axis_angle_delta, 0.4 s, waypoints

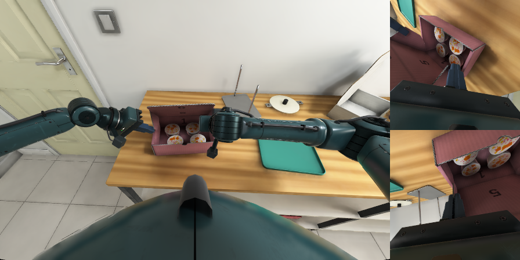R 491 -65 141, 73 4 -68, -1 100 4, 2. L 469 164 125, 36 -57 -74, -6 77 -63, 0. Base. Head 0 49. Camera 107 0 535, 66 0 -75, 0 -100 0

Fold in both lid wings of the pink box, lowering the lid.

right position: -1.4 -0.2 -3.2; rotation: -0.03 -0.99 0.10 13.7; gripper: 0.0
left position: -1.6 1.6 -0.2; rotation: 0.46 -0.28 -0.85 16.3; gripper: 4.0
base: 0.0 0.0 0.0
